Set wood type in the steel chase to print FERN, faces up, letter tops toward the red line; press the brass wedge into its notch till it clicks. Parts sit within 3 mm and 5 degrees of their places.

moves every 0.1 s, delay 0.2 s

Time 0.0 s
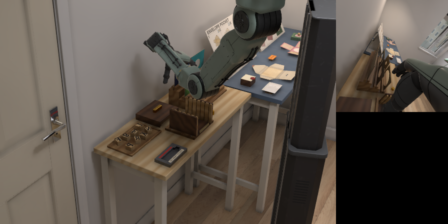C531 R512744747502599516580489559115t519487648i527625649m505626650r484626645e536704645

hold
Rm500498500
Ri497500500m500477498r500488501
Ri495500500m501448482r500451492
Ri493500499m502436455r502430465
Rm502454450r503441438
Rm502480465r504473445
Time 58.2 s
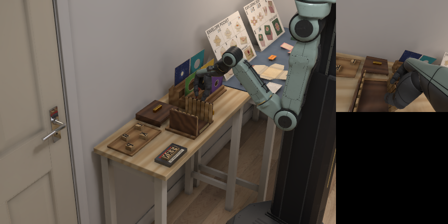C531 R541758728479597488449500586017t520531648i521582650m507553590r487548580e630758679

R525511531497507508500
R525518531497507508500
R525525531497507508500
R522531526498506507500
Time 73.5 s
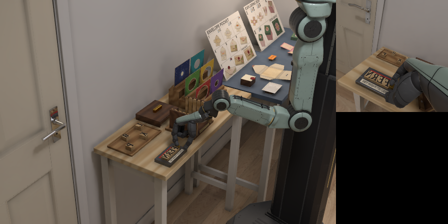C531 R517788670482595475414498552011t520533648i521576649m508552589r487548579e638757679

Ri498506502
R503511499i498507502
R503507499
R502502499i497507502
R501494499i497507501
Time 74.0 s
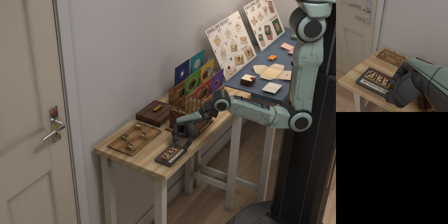C531 R517788670483595475414498552012t520533648i521577650m508552589r487548579e638757679

R500485500t500498500i498508501
R500472501498500500500t500495500i499505499
R501463501496500502500t500491500i500505499
R501459501494500504500t500489500i500506499
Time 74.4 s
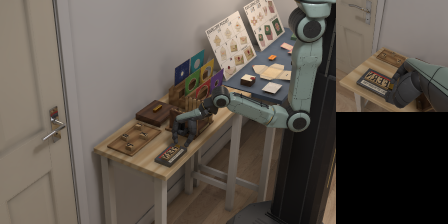C531 R518781670484595474414500552018t520532648i519585651m508552589r487548579e635758679

R501457501491500505500t500489500i500508499
R501457502489499506500t500491500i500507500
R501460502489499506500
R501468501490500506500
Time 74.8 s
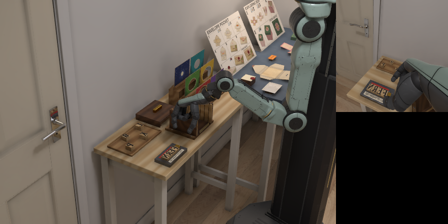C531 R518762670477590462414500551035t519519648i520593650m507552589r487548579e632758678

R500477501493500505500
R500488500496500502500
R500496500
hold
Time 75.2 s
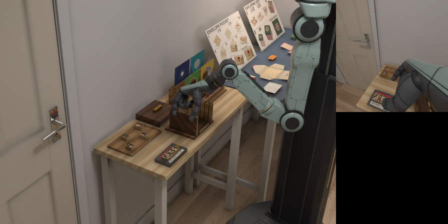C531 R518751670471583452414500552038t519517648i520595650m507552589r487548579e630758679

hold
hold
hold
hold
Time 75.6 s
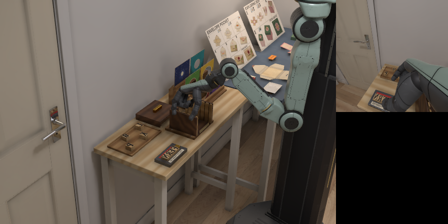C531 R518750670471583452414500552038t519517648i520595650m507552589r487548579e630758679

hold
hold
hold
hold
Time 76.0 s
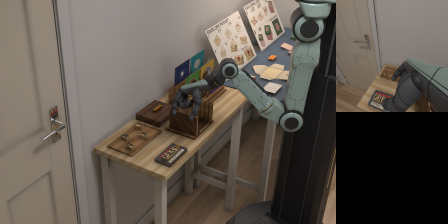C531 R518751670471583452414500552038t519517648i520595650m507552589r487548579e630758679

done
